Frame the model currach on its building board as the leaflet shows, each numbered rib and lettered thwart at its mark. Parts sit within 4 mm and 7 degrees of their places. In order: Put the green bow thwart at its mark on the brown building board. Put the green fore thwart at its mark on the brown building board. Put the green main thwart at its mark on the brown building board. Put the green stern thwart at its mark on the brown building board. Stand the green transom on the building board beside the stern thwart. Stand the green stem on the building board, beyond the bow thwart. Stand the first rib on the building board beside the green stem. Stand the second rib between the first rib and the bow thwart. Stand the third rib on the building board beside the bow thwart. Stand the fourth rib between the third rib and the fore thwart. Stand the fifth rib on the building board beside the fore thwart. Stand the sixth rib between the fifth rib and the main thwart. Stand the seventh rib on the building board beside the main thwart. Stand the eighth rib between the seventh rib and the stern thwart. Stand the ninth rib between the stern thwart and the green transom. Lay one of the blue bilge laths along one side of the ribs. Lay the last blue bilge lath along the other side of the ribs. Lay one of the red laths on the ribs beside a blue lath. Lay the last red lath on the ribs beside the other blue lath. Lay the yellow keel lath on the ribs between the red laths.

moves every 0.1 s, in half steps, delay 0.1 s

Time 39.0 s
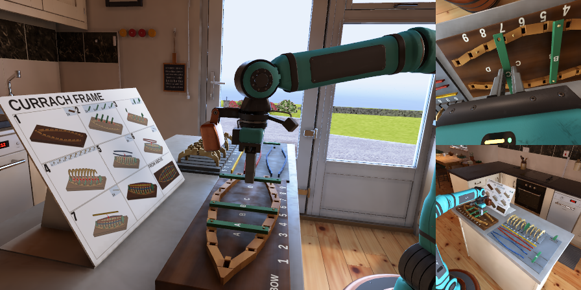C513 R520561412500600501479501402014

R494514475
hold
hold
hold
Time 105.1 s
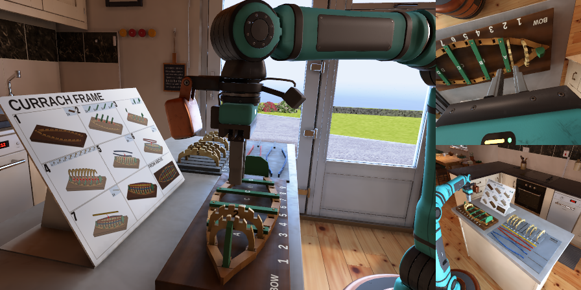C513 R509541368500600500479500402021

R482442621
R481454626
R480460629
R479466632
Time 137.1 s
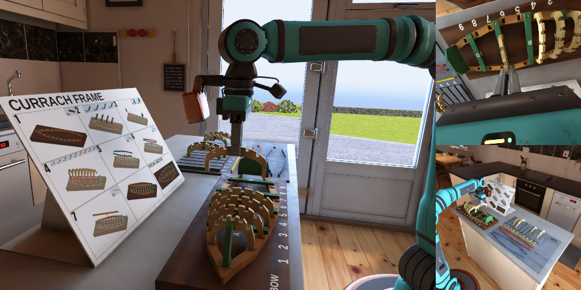C513 R512544404500600501479501402005

R521542445
R512530469
R508520486
hold
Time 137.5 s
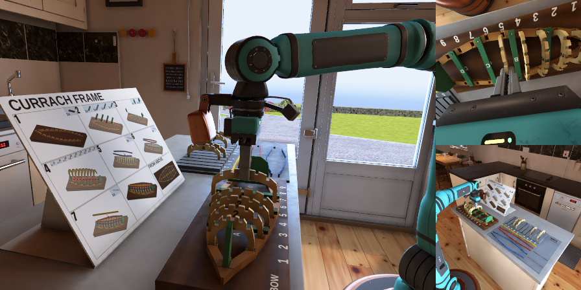C513 R516553393500600500479500402005

hold
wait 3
R502498503
hold
hold
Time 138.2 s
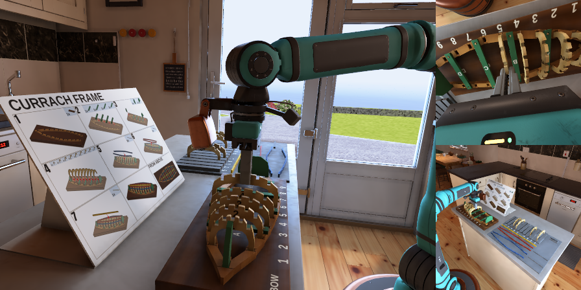C513 R516554393500600500479500402005

R502496503
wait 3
R503500501
R501504502
R501508502
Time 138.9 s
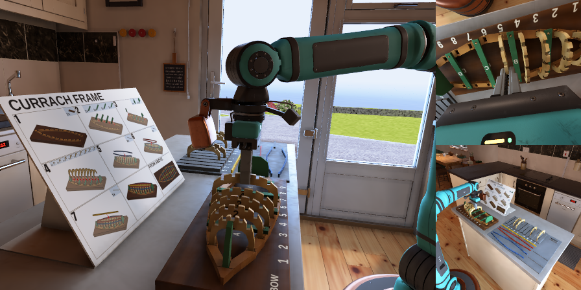C513 R516554393500600500479500402005

R501510502
R504512502
R504512502
R503514501
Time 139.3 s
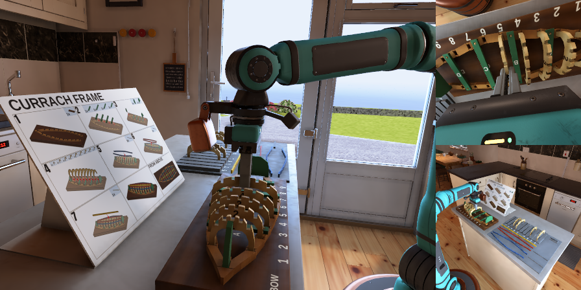C513 R516556393500600500479500402005

R501512502
hold
hold
hold
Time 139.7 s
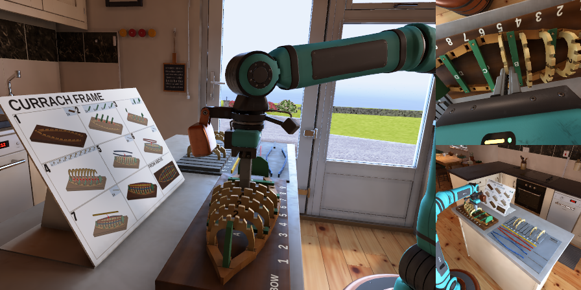C513 R516558393500600500479500402005

R503498501501500502510
R503498501501500502507
hold
hold
hold
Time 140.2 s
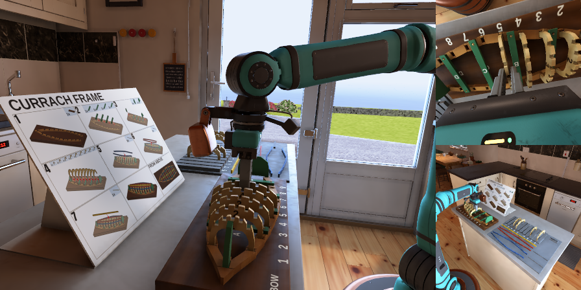C513 R516558393500600500479500402012

hold
R501472502
R502444503
R501414509
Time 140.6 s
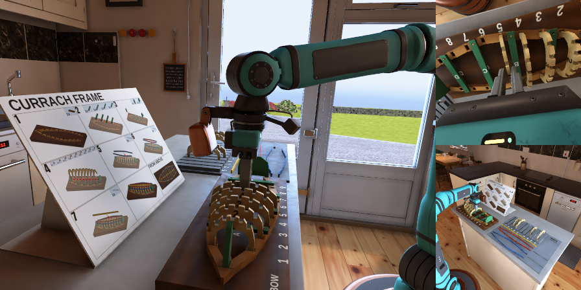C513 R516558393500600500479500402012

R499404522500500500509
R492412552
R484430585
R477454612
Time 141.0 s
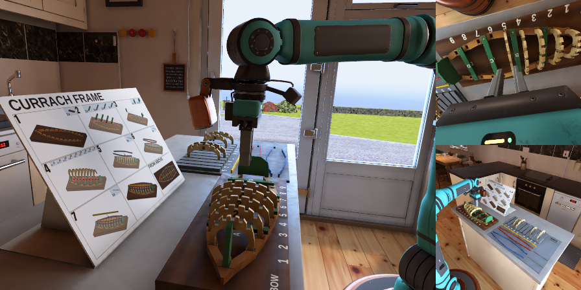C513 R515543396499600500479500402021

R475474625
R476488629
R476496629
R474500630
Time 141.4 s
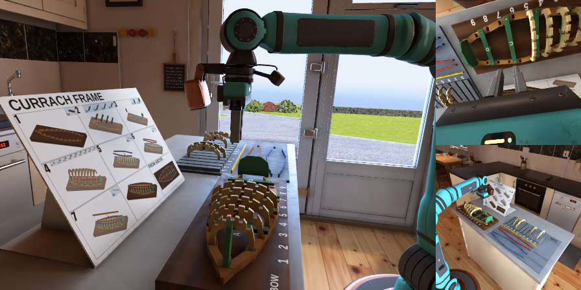C513 R511537417500600500479500402021

R474504630
R474508630
R474512630
R474512630
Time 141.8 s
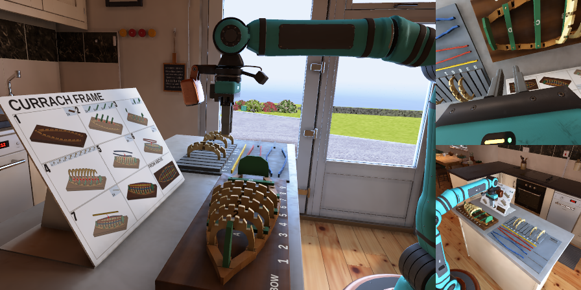C513 R506537440500600500479500402021

R473514629
R473514629
R475516628
R476514629
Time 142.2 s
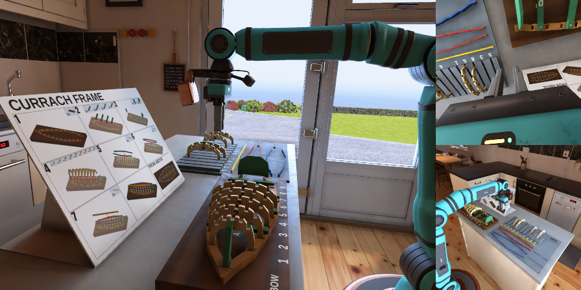C513 R501540462500600500479500402021

R475516628
R475520628
R474526626
R476536618
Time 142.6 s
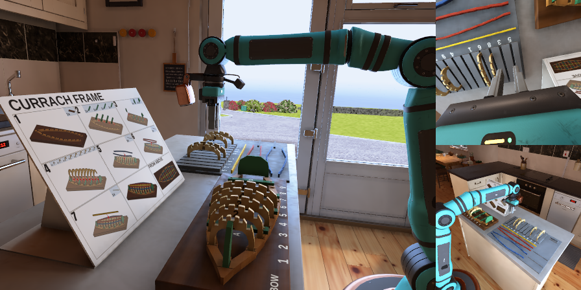C513 R497543485500600500479500402021

R479542604
R486548577
R491546550
R496536524
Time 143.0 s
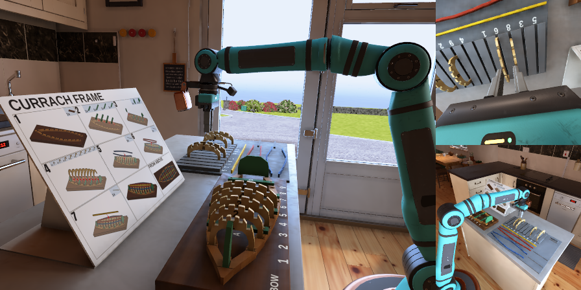C513 R493550504500600500479500402021

R498524508
R500512500500500500500
R502504499
hold
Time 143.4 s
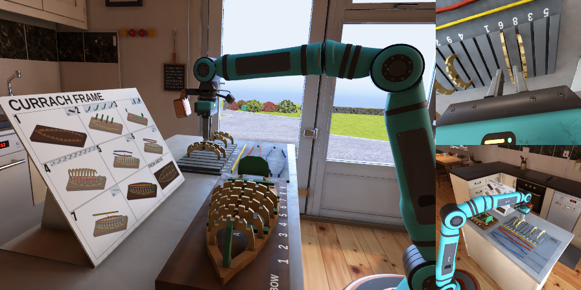C513 R492556507500600500479500402021

hold
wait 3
R501498495
hold
hold
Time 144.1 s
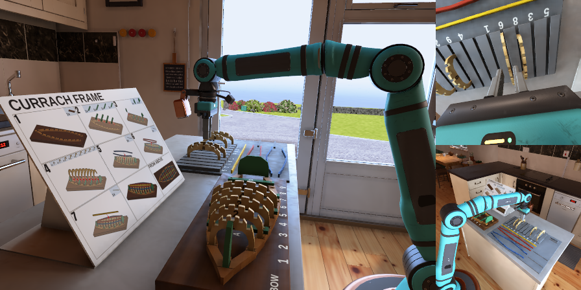C513 R492556507500600500479500402021

R501496497
hold
hold
R501512497
R502528499
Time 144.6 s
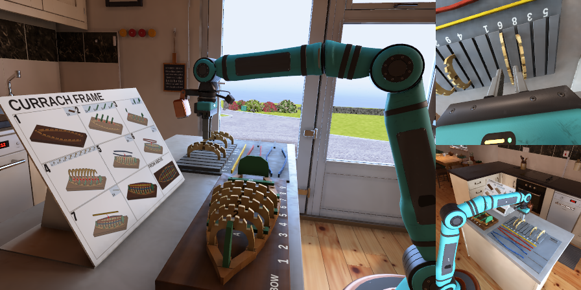C513 R492556507500600500479500402021

R502538499
R502536499
R501526497
R501514497
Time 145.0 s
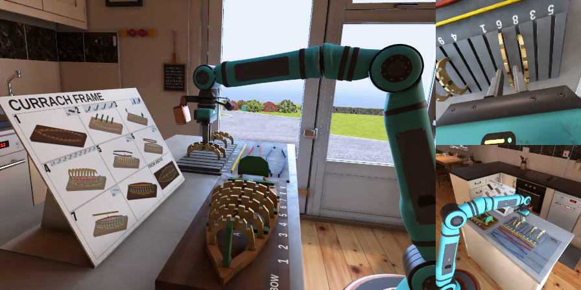C513 R492562507500600500479500402021

hold
hold
R503498498500500500479
hold
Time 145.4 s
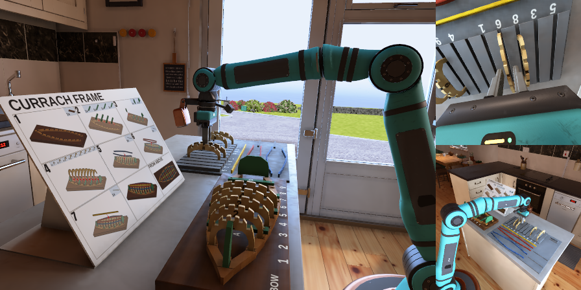C513 R492564507500600500479500402020

hold
hold
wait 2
R501470497
R501442495
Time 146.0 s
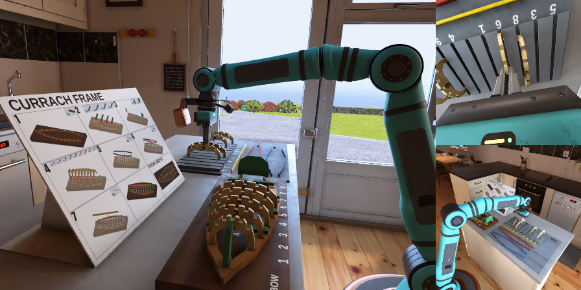C513 R492564507500600500479500402005

R506408480
R512394462
R520396432
R525412410
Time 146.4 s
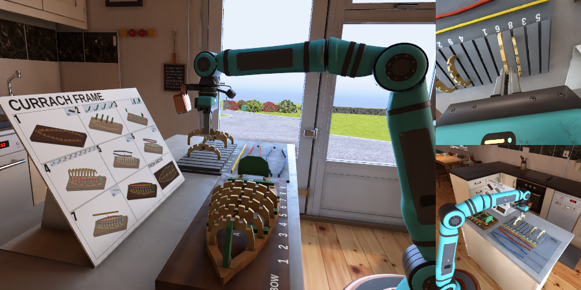C513 R493549503500600500479500402005

R530436388
R533458377
R535474369
R535482369
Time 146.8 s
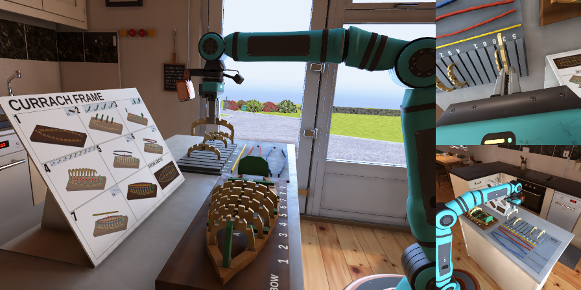C513 R498538484500600500479500402005

R537488368
R535490369
R537490368
R535492369
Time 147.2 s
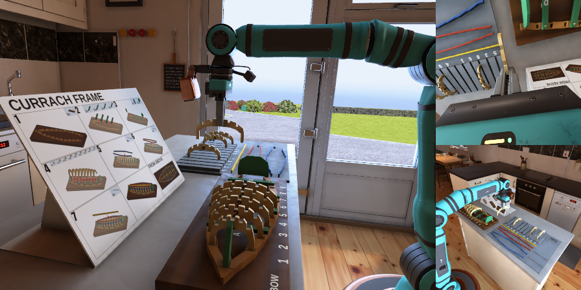C513 R504536460500600500479500402005

R537494368
R536498366
R535502369
R535508369
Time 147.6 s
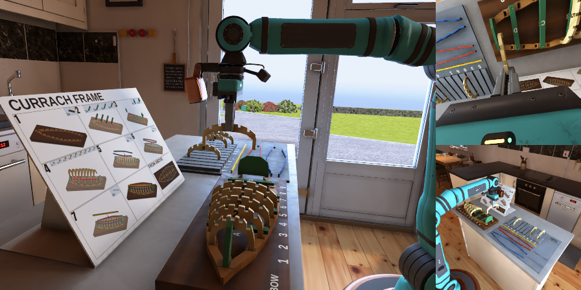C513 R509536437500600500479500402005

R534520372
R534530374
R531548385
R525560403
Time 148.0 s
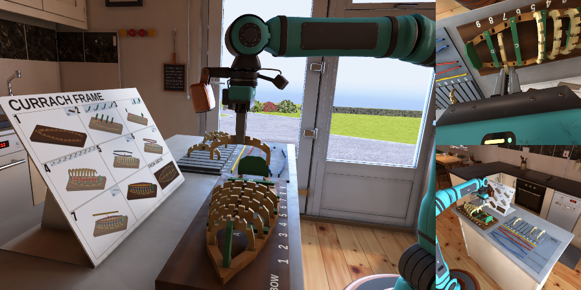C513 R515540415500600500479500402005

R520564432
R513560459
R507546481
R503530493
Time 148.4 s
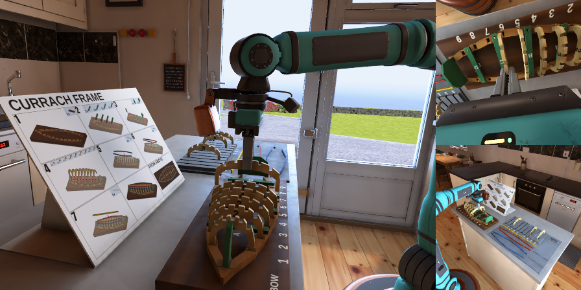C513 R518551403500600500479500402005

R502516499
hold
hold
hold
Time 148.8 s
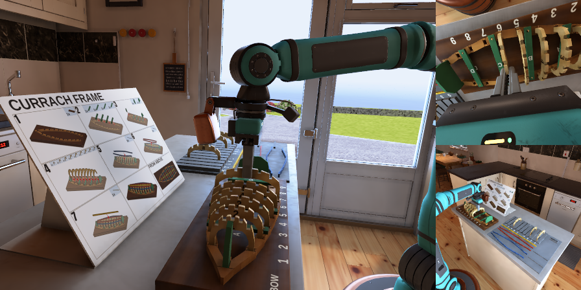C513 R518554402500600500479500402005

hold
hold
R504496502
R503498505
hold
hold
R503496501
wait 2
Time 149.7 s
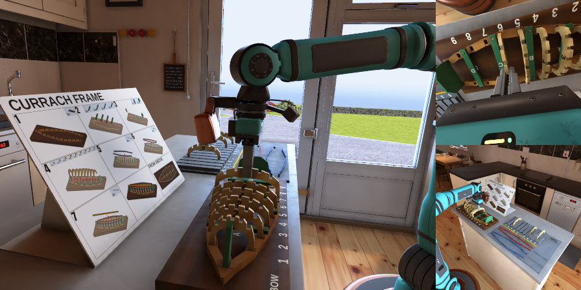C513 R518554403500600500479500402005

R501500502
R501504502
R501508502
R503510501
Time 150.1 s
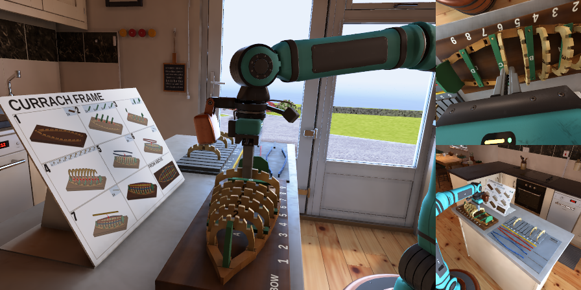C513 R518555403500600500479500402005

R503512501
R503512501
R503512501
R501510502
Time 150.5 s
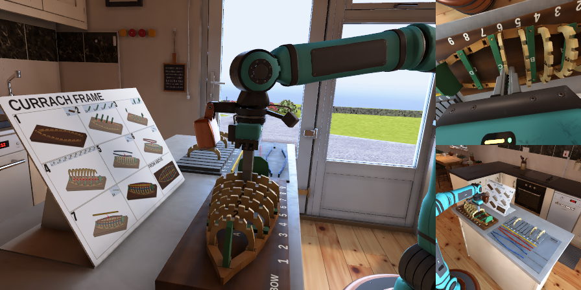C513 R518557403500600500479500402005

R501506502
hold
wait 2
R503500501500500500510
R503498501500500500507
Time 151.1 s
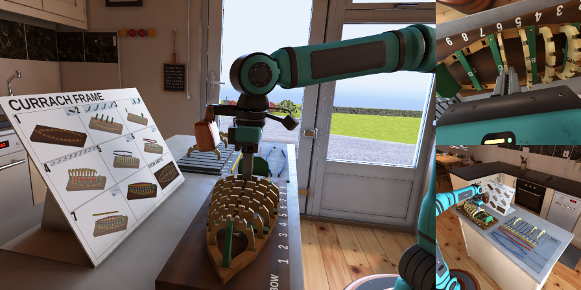C513 R518558403500600500479500402005

hold
hold
hold
hold
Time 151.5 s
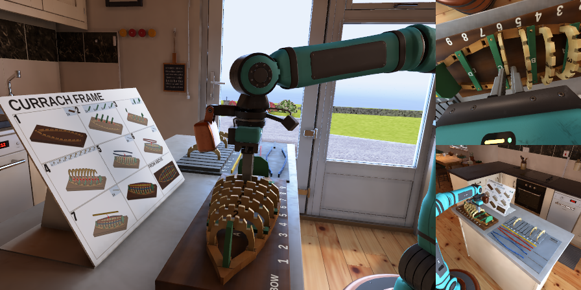C513 R518558403500600500479500402012

R501492502
R501472502
R502446503
R502420511
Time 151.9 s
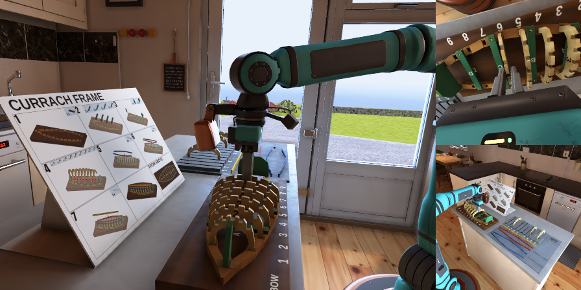C513 R518557403500600500479500402012

R500408523500500500509
R497416556
R492436591
R490458618
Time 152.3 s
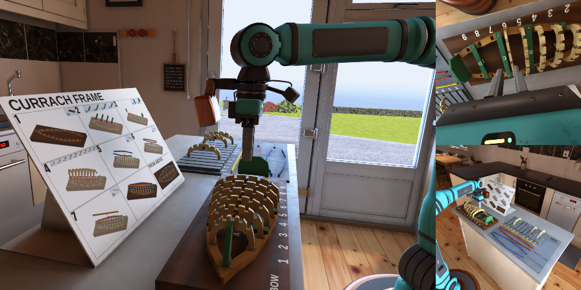C513 R518543407500600500479500402021

R490474630
R489486633
R490494635
R490500635
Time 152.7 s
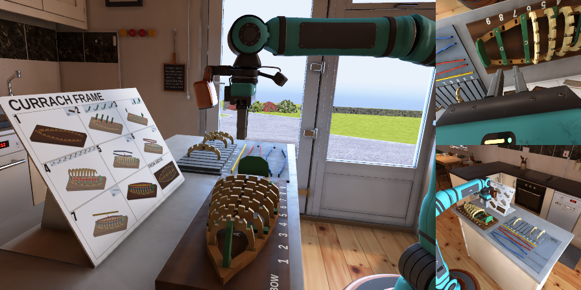C513 R516537428500600499479499402021

R490502635
R489504636
R488506634
R488510634
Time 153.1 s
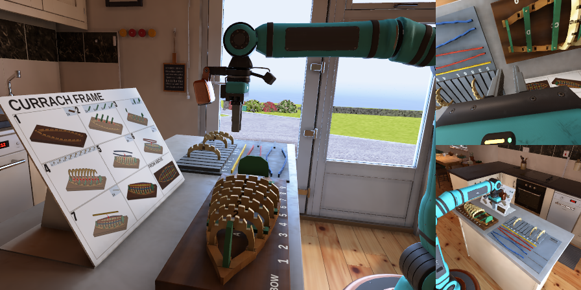C513 R514538451500600499479499402021

R489512633
R489512636
R488512634
R488514634
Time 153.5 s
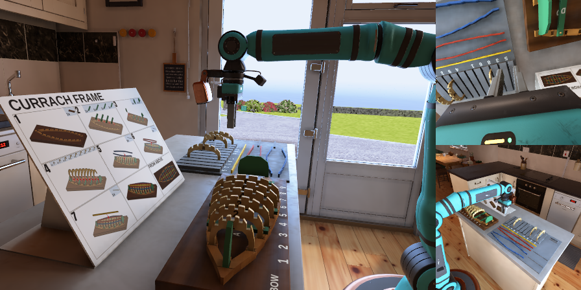C513 R511539475500600499479499402021

R489516633
R489516633
R489516633
R488516634
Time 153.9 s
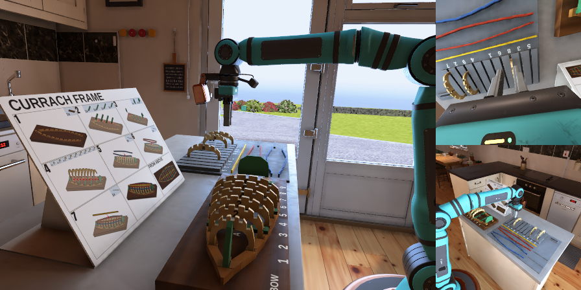C513 R509542498500600499479499402021

R487518632
R488518631
R488518631
R490520630
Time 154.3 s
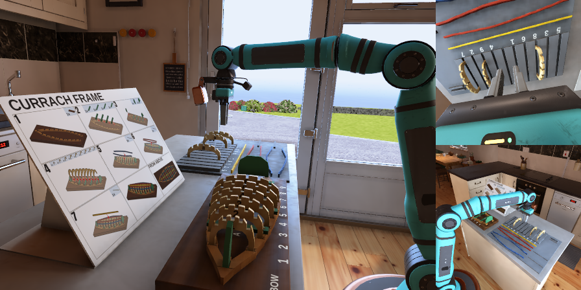C513 R507545522500600499479499402021

R489522628
R489526621
R490526614
R493528593
